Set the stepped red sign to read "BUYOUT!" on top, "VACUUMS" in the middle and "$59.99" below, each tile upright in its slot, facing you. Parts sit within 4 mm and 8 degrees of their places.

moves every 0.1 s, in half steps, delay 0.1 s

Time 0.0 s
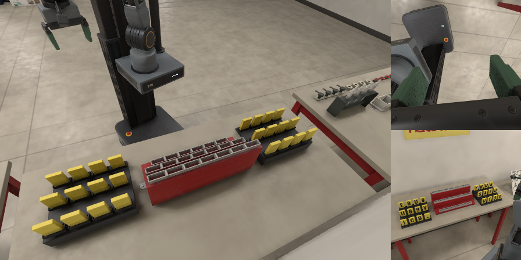C550 R397583409500600501425501434094e430533487

hold
B503500495
B512500483
B523499466
B533499451
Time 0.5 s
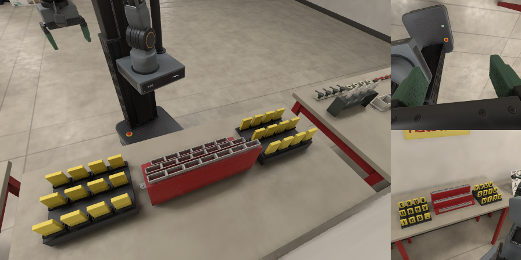C550 R396582408500600500423501436094e431533486

R498500499 B541498439
B547497431
B549497428
B548497431
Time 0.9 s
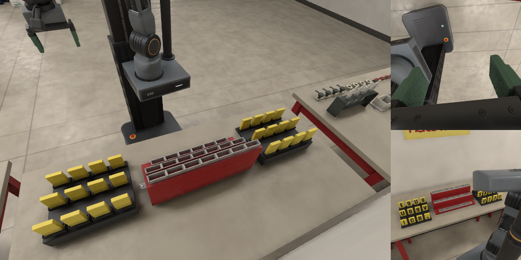C550 R389583400500600500413501451094e437533471

B545497436
B538498446
R499500502 B529499460
B518499476
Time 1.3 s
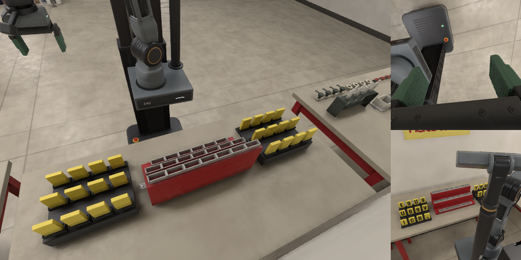C550 R381583393501600500405501467094e441533454

B509500491
R502500501 B512500505
B524500514
B539500520
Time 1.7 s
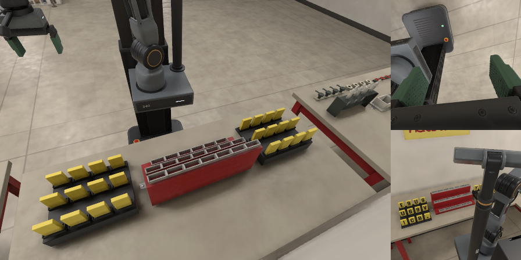C550 R382582389501600500405501469094e442533448

B550501525
B556501529
B558501529
B553501525
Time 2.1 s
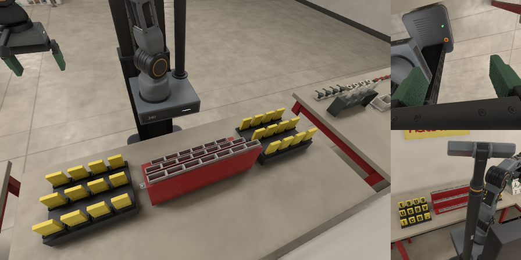C550 R395583364501600500407501462094e450533430

B545501522
B531500515
B515500506
hold
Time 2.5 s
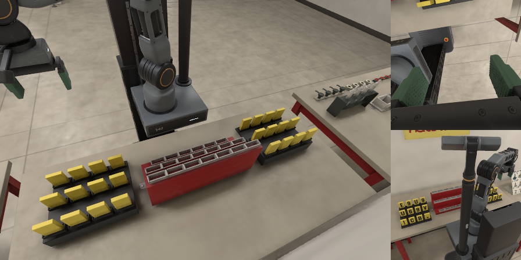C550 R407583345500600501410501457094e459533413

hold
hold
hold
hold
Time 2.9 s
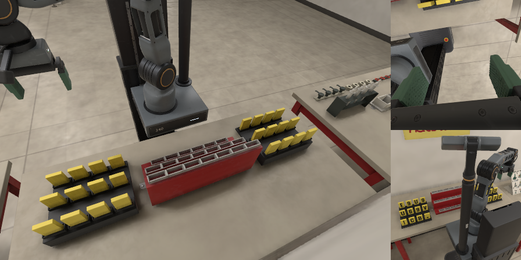C550 R407583346501600500410501457094e459533412

R501502494500492500494 B500500500
R503504483500484500488
R504508474500474500500
R507512469500466500481
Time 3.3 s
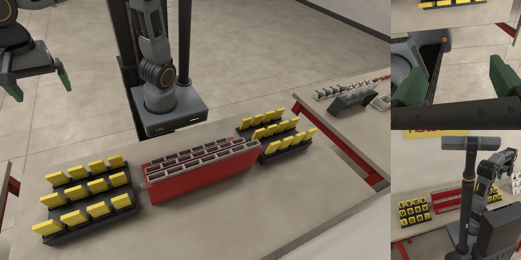C550 R407583343501600501413501450094e459533411

R509518461500462500500
R509522454500462500484
R509528447500462500500
R511534443500462500494
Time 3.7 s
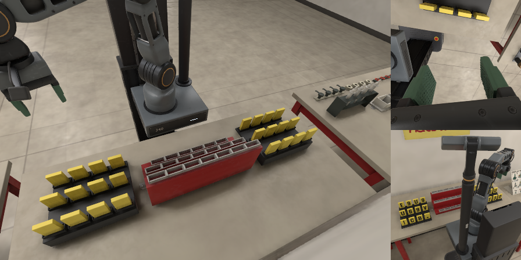C550 R409587335500600501430501429069e456534406

R510540445497462501500
R510542448497462501494
R508544451500462500500
R510546452500462500493
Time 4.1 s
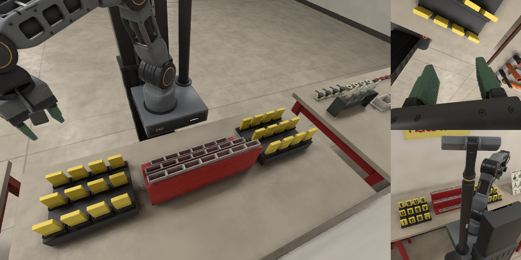C550 R411596324500600500453500412057e453536398

R510550457500464500500
R508550463498464499494
R506550466498462499500
R504550470499462502494
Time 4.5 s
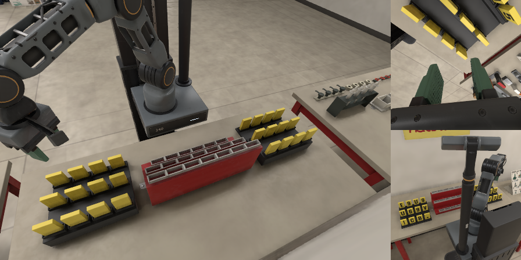C550 R413606315501600501478501402044e450539390

R505550473499462502500
R504552477500462500494
R505552480500462500500
R504552481500464500500
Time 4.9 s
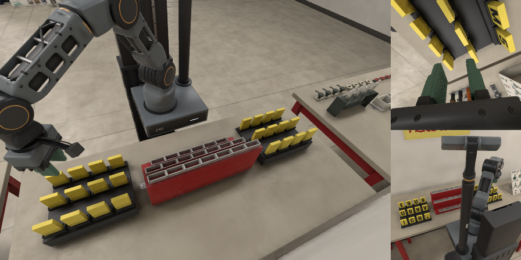C550 R414617309500600501507501400032e448542383

R502550485497464501500
R502548489497464501500
R501544494500470500500
R501542494500478500500
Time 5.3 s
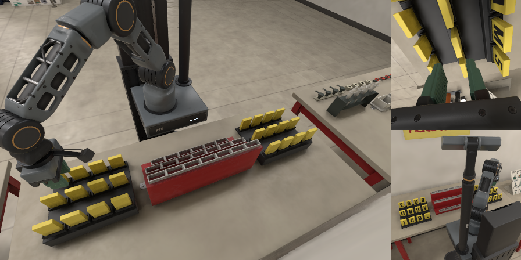C550 R414628306500600500533500406032e447545379

R500536496
R502528497
R501516498500500500500
hold
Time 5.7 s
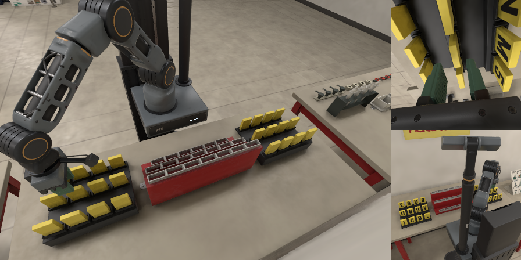C550 R415635306500600500539500408032e445548376

hold
hold
R503526502
R507550504500500500482
R505558503
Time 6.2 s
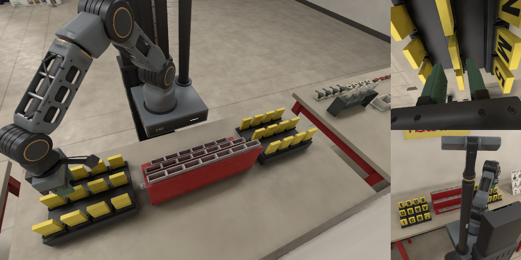C550 R415637306500600500539500408032e445548375

R502548501
R500530500
hold
hold
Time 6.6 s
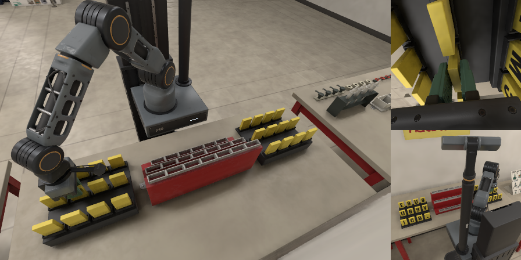C550 R415647306500600500539500408014e444551371

R500498500500500500486
hold
hold
hold
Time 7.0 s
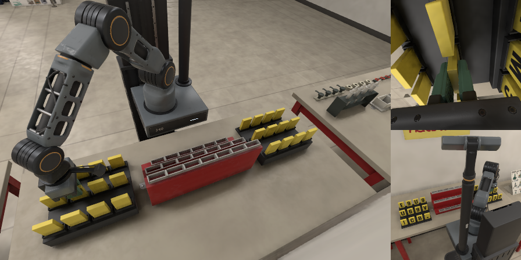C550 R415647306500600500539500408011e444551371

R500498500
R500488500
R500472500
R500448500
R501428503
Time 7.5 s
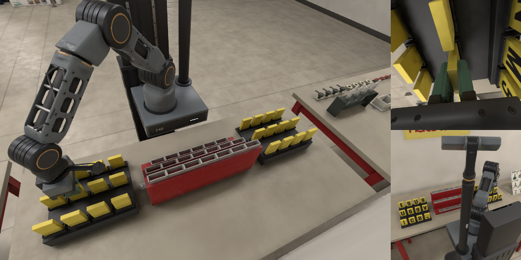C550 R415643306500600500539500408011e444550373

R510416506
R523418512
R545438522
R564462534
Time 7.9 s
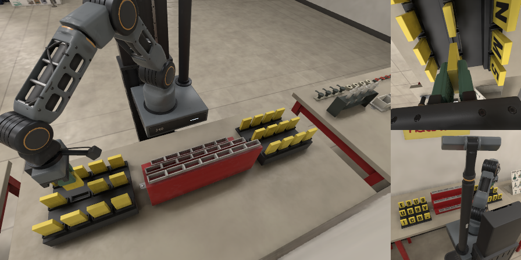C550 R419626308500600500539500408011e448545379

R581486544
R594500549
R599508553
R599510553
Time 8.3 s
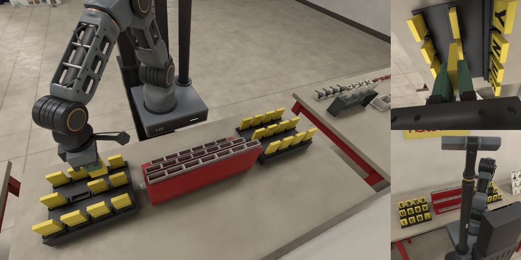C550 R436624317500600500539500408011e456538390

R601512554
R599512553
R599514553
R599516553
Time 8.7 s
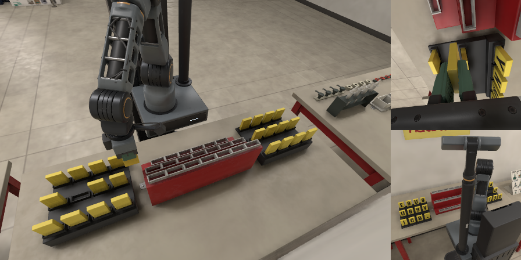C550 R457626328499600500539500408011e463534401

R599518553
R598520550
R600522551
R602522552
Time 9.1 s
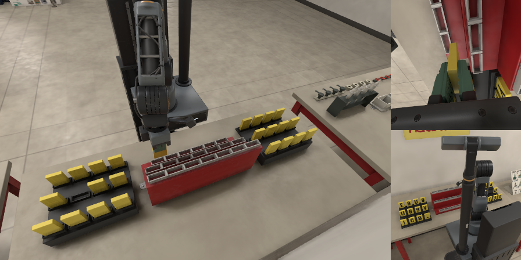C550 R478630339499600500539500408011e466533409

R599520553
R597520551
R600520551
R602520552
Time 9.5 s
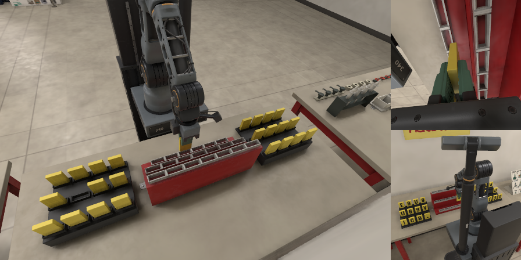C550 R499634351499600500539500408011e468533411

R599520553
R600522551
R598522550502500497500
R593520547
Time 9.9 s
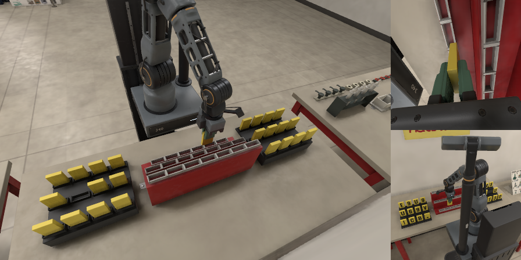C550 R519639362499600500539500408011e473533408

R577516539
R559514531
R534510518
hold
